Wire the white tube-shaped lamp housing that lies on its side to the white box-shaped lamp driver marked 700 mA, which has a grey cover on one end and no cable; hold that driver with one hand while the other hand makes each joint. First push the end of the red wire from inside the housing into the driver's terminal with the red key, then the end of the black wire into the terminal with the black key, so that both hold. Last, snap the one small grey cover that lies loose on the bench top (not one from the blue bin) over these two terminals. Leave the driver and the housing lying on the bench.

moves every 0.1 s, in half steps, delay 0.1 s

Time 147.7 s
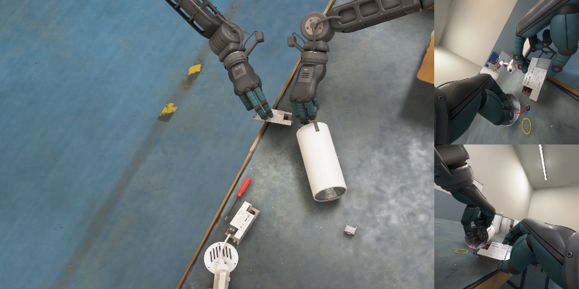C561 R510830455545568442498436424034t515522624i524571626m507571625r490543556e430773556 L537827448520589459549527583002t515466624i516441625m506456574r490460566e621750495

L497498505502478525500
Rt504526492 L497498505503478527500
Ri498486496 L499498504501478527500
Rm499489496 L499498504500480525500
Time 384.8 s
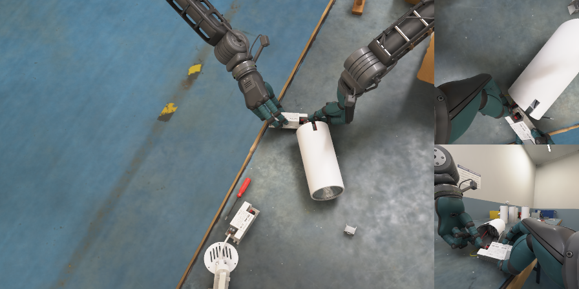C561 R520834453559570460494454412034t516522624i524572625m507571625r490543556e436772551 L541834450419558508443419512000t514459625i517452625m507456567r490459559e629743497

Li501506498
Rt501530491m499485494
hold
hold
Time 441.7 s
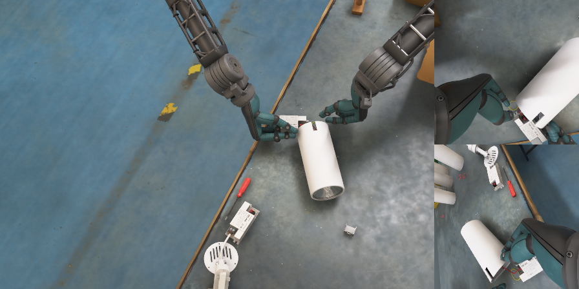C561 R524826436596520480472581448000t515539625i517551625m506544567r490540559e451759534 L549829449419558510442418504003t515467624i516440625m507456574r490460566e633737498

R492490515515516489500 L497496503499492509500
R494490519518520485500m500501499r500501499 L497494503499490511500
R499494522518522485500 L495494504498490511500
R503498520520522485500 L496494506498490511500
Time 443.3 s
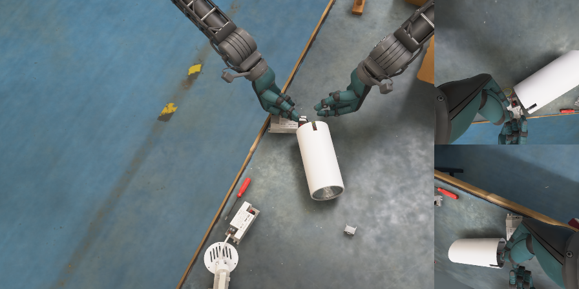C561 R528824447575506434498600506000t515539625i517551625m506545564r490542557e440766543 L544823451406530482470405495003t515467624i516440625m507456574r490460566e639732504

R513500508515518487500e538546544 L495496504499492509500
R508502506509514490500e533536535 L496498501498494507500
R501500502505508496500e517518520
hold
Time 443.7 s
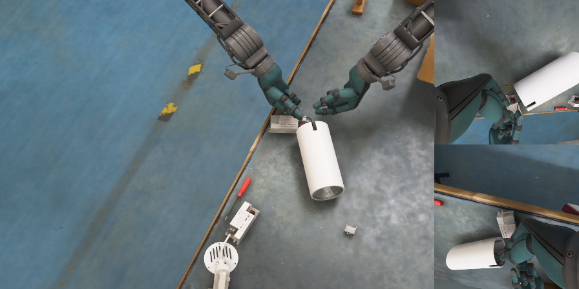C561 R530825448567507426507599515000t516542624i517549625m506545564r490542557e447775552 L544822451406524476477403494003t515467624i516440625m507456574r490460566e640732505

Rt499501500i500501501m500499503r500499503
Rt499502500m500499506r500499505
Rm500499507r500499506
Rt500507498i500496499m500500505
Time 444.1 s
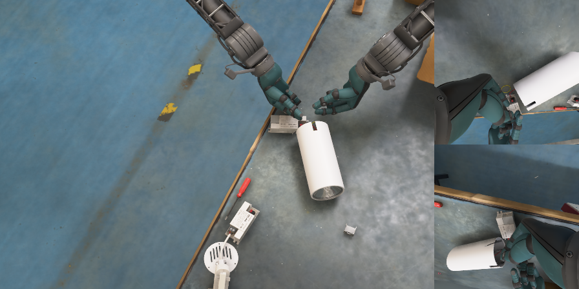C561 R530824448567507426507599516000t515540625i517551626m506543569r490541562e447776552 L544822451406524476477403494003t515467624i516440625m507456574r490460566e640732505

Rt501508498
Rt501508497i501494498m501500500
Rt501506498i501495498m500500499r500500499
hold
Rt501506498m500500499
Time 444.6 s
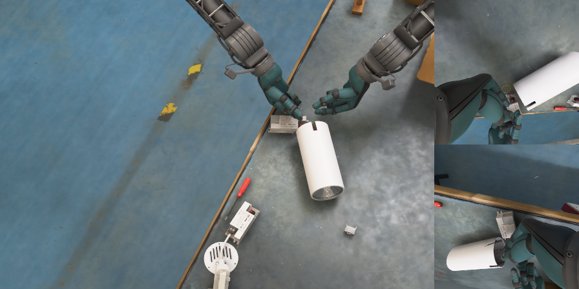C561 R530824448567507426507599516000t515541625i517552626m506544571r490541563e447776552 L543822451406524476477403494003t515467624i516440625m507456574r490460566e640732505

Rm500500498r500500499
Rr500500498 L499498498
hold
Rt500505498m500500499
Ri501495498
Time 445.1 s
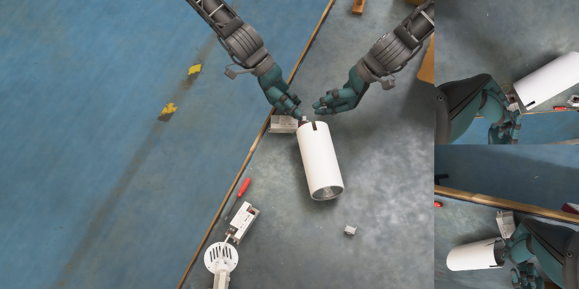C561 R530824448567507426507599516000t515542625i517553626m506544569r490541561e447776552 L543822451406524476477403494003t515467624i516440625m507456574r490460566e640732505

Ri501495499
R497500499498496501500t501503498i501497499e501502504
R493498498494492506500t501498499i500501500m500500503r500500502e502504506
R486498496487486511500t500493500i499506500m500500505r500499504
R481496494482480515500t500493500i498511501m500500506r500499505
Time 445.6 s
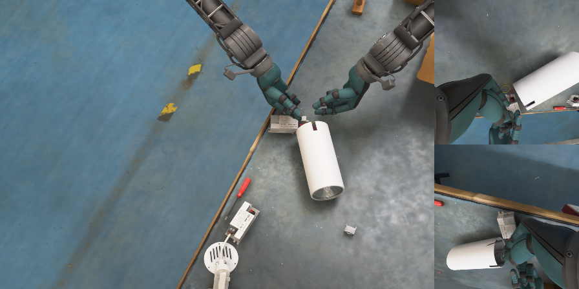C561 R529824448569507428505599514000t515540624i517551625m506544569r490541561e448776552 L543822451406524476477403494003t515467624i516440625m507456574r490460566e640732505

R478496491478476516500i499510500 L498500501
R478496491479474518500 L498500501
R478496492479474518500
R478496492479476518500
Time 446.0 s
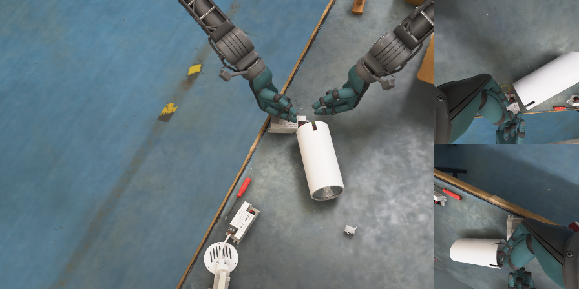C561 R525823447580506440492600498003t514533624i516559626m506544575r490540566e442772549 L543822451406524476477403494003t515467624i516440625m507456574r490460566e640732505

R479496488479476518500t500501500i499500500e477476480
R484496484479474518500
R486498477479474518500
R491500473479476518500
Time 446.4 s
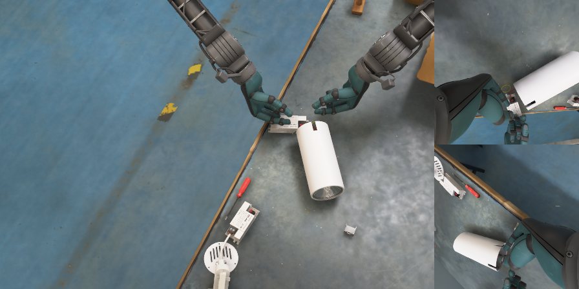C561 R522823445587508452482597483004t515533624i516560625m506544575r490540566e439769546 L543822451406524476477403494003t515467624i516440625m507456574r490460566e640732505

R495502472479476518500
R494502470479474518500
R495502472478474516500e523480475
R496506476478476516500e523478473
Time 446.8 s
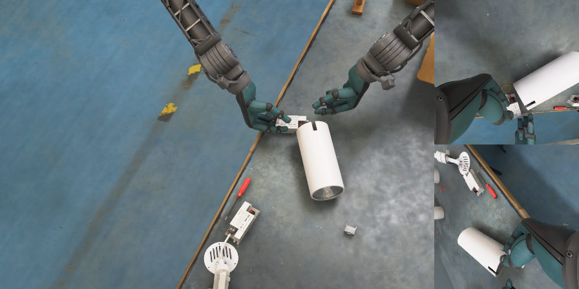C561 R520823439594513468475590463003t515534624i516560626m506544575r490540566e443764540 L543822451406524476477403494003t515467624i516440625m507456574r490460566e640732505

R499510484480478515500e520482478
R497514491484484514500e516490486
R499512498491490510500e510494492
R500506500
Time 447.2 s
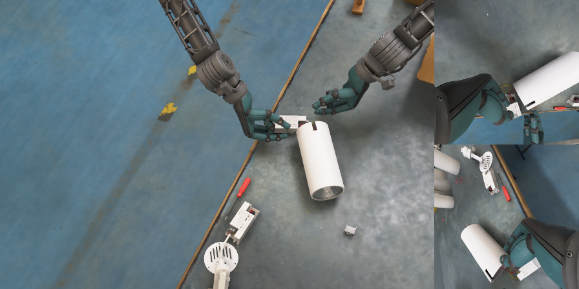C561 R520826437596519479473581449003t515534624i516560626m506544575r490540566e447762537 L543822451406524476477403494003t515467624i516440625m507456574r490460566e640732505

hold
R500500500500500500500
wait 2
R509504501
R517506501
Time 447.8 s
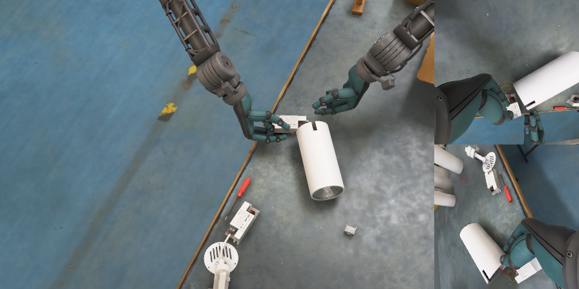C561 R520826437596520480472581448003t515534624i516560626m506544575r490540566e447762537 L543822451406524476477403494003t515467624i516440625m507456574r490460566e640732505

R523508499e518494492
R518506498e516492490
R512504498e513494494
R506504500
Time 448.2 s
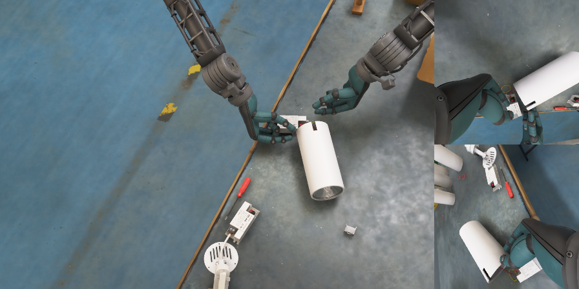C561 R524827437596520480473581448003t515534624i516560626m506544575r490540566e451761535 L543822451406524476477403494003t515467624i516440625m507456574r490460566e640732505

hold
R502500499
hold
hold
hold
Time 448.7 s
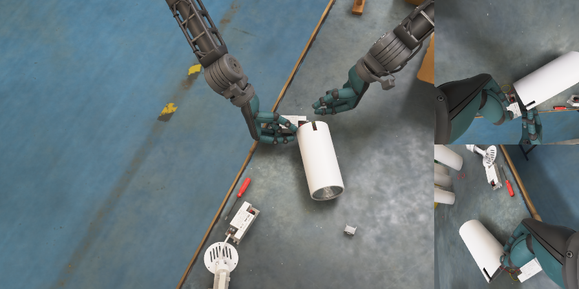C561 R524828437596520480472581448003t515534624i516560626m506544575r490540566e451761535 L543822451406524476477403494003t515467624i516440625m507456574r490460566e640732505

Rt501504500i501496500
hold
Rt500504500i500496500
Rt500504500i500496500
Ri500496500
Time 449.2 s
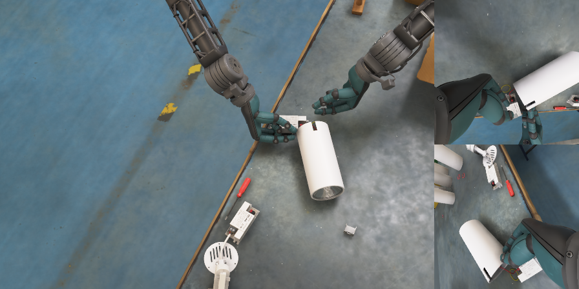C561 R524828437596520480472581448000t515538624i516556626m506544575r490540566e451761535 L543822451406524476477403494003t515467624i516440625m507456574r490460566e640732505

Rt500504500i501495500
Rt500502500
Rt500503499i501495498m500500499r500500499
Rt501505498i501494498m500500497r500500497
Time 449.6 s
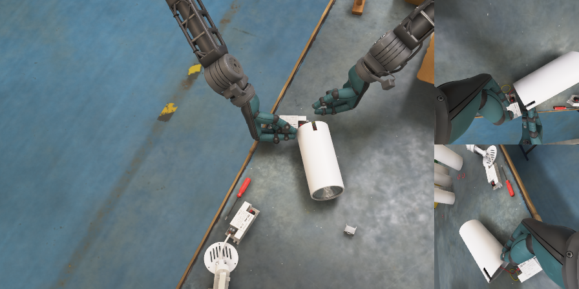C561 R524828437596520480472581448000t515539625i517553626m506544575r490540566e451761535 L543822451406524476477403494003t515467624i516440625m507456574r490460566e640732505

Rt501508498i501494498
Rt501508498i501494498m500500497r500500497
Ri501493498m500500497r500500497
Rt501506498m500500497
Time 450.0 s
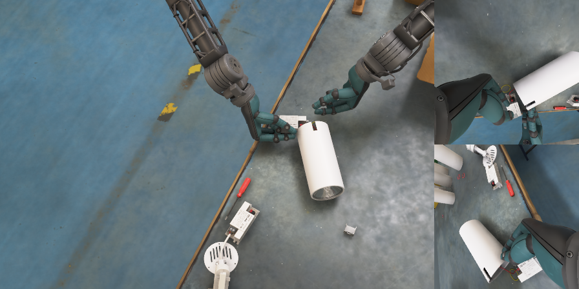C561 R524828437596520480472581448000t515541624i517553626m506544570r490540561e451761535 L543822451406524476477403494003t515467624i516440625m507456574r490460566e640732505

R501500502
R499496504504502499500m500500497r500501498
R496492508509506497500
R493490511513512494500
R494490515516516490500
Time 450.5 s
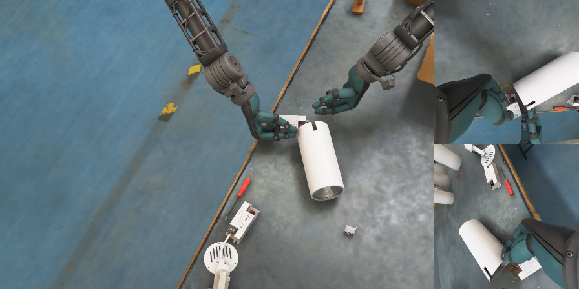C561 R524827438596520479472582451000t515540624i517553626m506544567r490541559e449760535 L543822451406524476477403494003t515467624i516440625m507456574r490460566e640732505

R498494520521518489500
R501496521521518489500
R500498513515512493500
hold
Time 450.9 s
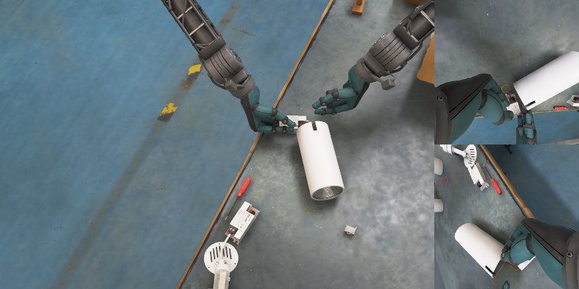C561 R524825441594516469474590467000t515540624i517553626m506544567r490541559e442759536 L543822451406524476477403494003t515467624i516440625m507456574r490460566e640732505

hold
hold
R503500509511508494500
R506502517520516489500e487492498
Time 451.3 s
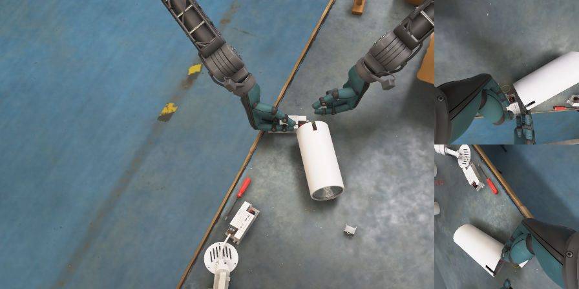C561 R524825442593515467474592470000t515540624i517553626m506544567r490541559e442759536 L543822451406524476477403494003t515467624i516440625m507456574r490460566e640732505

R510502518525522487500
R513502515525522487500
R519500513525522485500
R518502511523520488500
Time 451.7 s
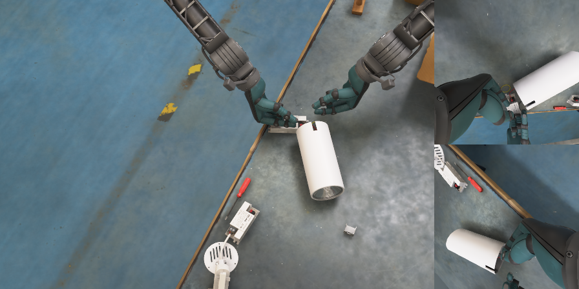C561 R526825444588513455480598490000t515540624i517553626m506544567r490541559e441758536 L543822451406524476477403494003t515467624i516440625m507456574r490460566e640732505

R513502506516514492500
hold
hold
hold
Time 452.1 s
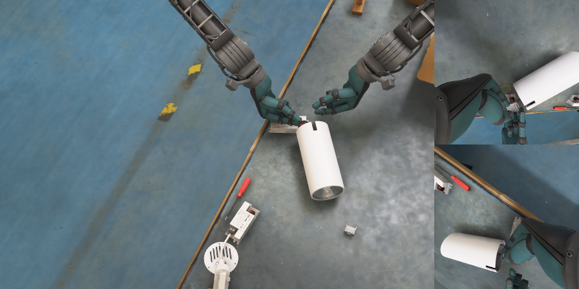C561 R528826445586514451483599499000t515540624i517553626m506544567r490541559e441758535 L543822451406524476477403494003t515467624i516440625m507456574r490460566e640732505

R508500504509508495500
R516500505520518489500
R523500507525522485500
R523502505525522485500e520518508
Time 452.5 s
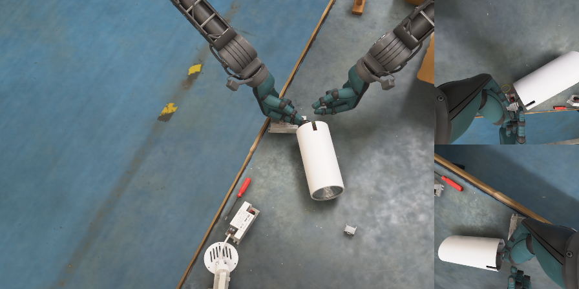C561 R530826445582514444490599510000t515540624i517553626m506544567r490541559e443759535 L543822451406524476477403494003t515467624i516440625m507456574r490460566e640732505

R520502504520518489500t502507498r500501500e520518508
R518500502516514492500
R509500501509508495500
R504500499
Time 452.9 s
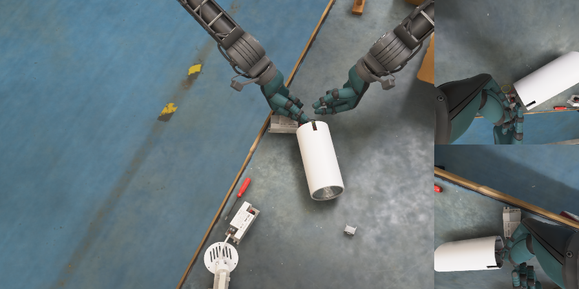C561 R533826446577516438498597522000t516540625i517553626m506544567r490542559e446761536 L543822451406524476477403494003t515467624i516440625m507456574r490460566e640732505

hold
R500498500500500500500
hold
hold
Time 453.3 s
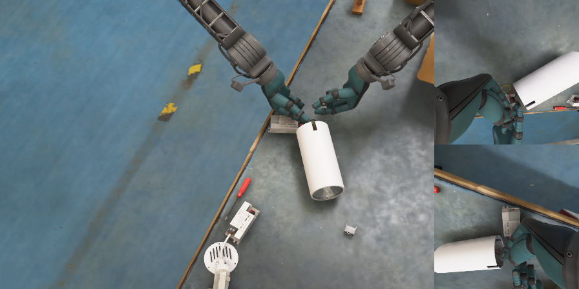C561 R533826445576516437498597522000t516540625i517553626m506544567r490542559e446762537 L543822451406524476477403494003t515467624i516440625m507456574r490460566e640732505

hold
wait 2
R500500500502500493500 L501502497t500498500i500501500
R500500500505500484500 L502504493501500502500t500496499i500503499m500500498r500500498
R499500503509502476500 L503506491t500499500i500501500m499500500r500500501
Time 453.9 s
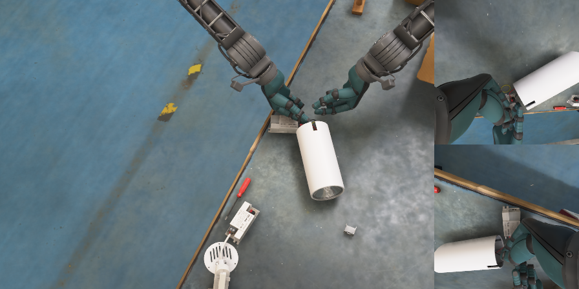C561 R533826445577515438499597523000t516540625i517553626m506544567r490542559e446762537 L543822451406524476477403494003t515466624i516440625m507456574r490460566e640732505

R499500503509502472500e506518517 L504506488t500497499i500503499m500500499r500500499
R499500503509500470500e509516514 L504506488t500501500i500499500m500501501r500500501
R498500501508500468500e511516513 L504506488499500503500t500497499i500502499m500500499r500500498
R501500502506502475500 L503506491t500498500i500501500m500500497r500500498
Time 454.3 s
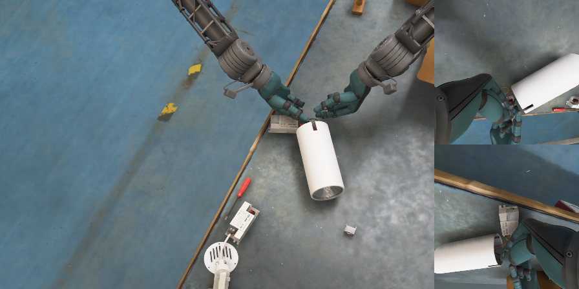C561 R533825446578503437520594529000t516540625i517553626m506544567r490542559e448766540 L544823448406523477477403494000t515464623i516442624m507456573r490460565e639734504

R501500502504502482500 L503506495m500500497r500500497
Re505502503 L501502497m500500497
R498500501501500496500 Lt500503501i500498501m500500503r500500503
Lt500499500i500501500m500500503r500500503
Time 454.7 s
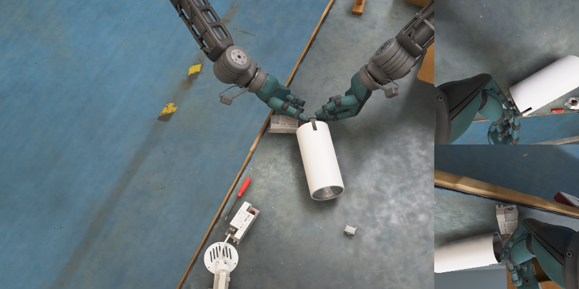C561 R533825446577496437531590531000t516540625i517553626m506544567r490542559e449767541 L545824447405522476478402495000t515462623i516444624m506456570r490460562e639734504

Lt500502501i500497501m500500504r500500503
Li500499501
hold
Lt500501500
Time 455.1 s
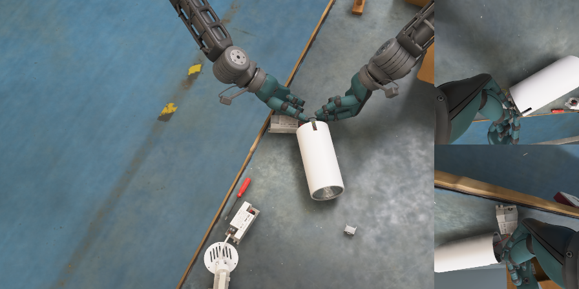C561 R533825446577495437531590531000t516540625i517553626m506544567r490542559e449768542 L545824447405522476478402495000t515464625i516441626m506456574r490460566e639734504

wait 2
L499500496t500501500
L496500495
L496500495
L497500497
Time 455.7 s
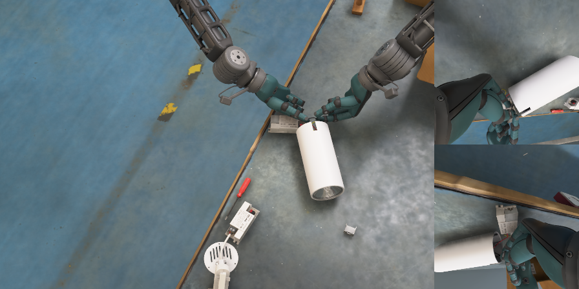C561 R533825446577495437531590531000t516540625i517553626m506544567r490542559e449767542 L544824447405522476478402495001t515465624i516442626m506456574r490460566e638735504

L495500497
L492500496
L491502497
L493502498
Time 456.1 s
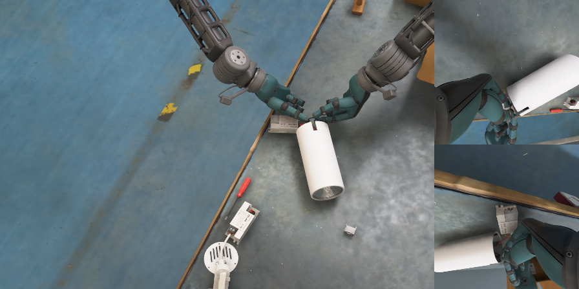C561 R533825446577495437531590531000t516540625i517553626m506544567r490542559e449767542 L543824446405522476478403495001t515465624i516442626m506456574r490460566e638736504

hold
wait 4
L497502499
L495502497
hold
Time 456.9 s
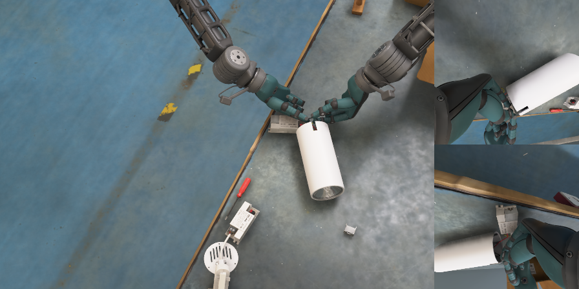C561 R533825446577495437531590531000t516540625i517553626m506544567r490542559e449767542 L542825446405522476478402495001t515465624i516442626m506456574r490460566e637737503

hold
hold
Lt500495500i500506500
hold
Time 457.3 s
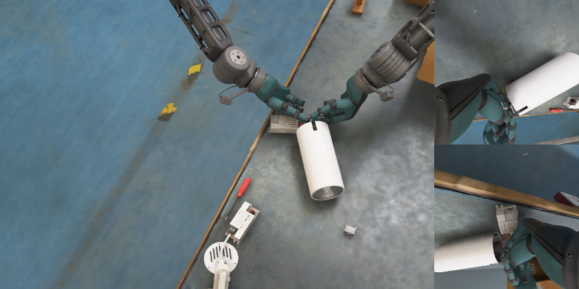C561 R533825446577495437531590531000t516540625i517553626m506544567r490542559e449767542 L542825445405522476478402495000t515464624i516442626m506456574r490460566e637737503

Lt500495500i501508499
Lt500495500i501508498
Lt500494500
Lt500493500
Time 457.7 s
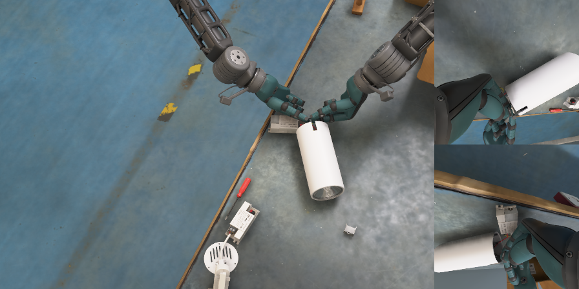C561 R533825446577495437531590531000t516540625i517553626m506544567r490542559e449767542 L542824445405522476478402495000t515460625i517449626m506456574r490460566e637737503

Lt500493499
Lt500495498
Lt500492497i501508497m500500498r500500498
Lm500500497r500500497
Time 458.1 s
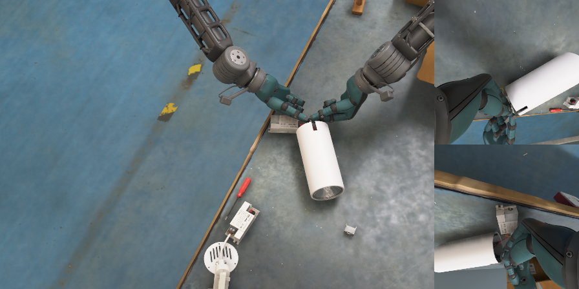C561 R533825446577495437531590531000t516540625i517553626m506544567r490542559e449767542 L542824445405522476478402495000t515459625i517449626m506456574r490460566e637737503

hold
Lm500500497r500500497
Lm500500497r500499498
Lr500499498
Lm500500498
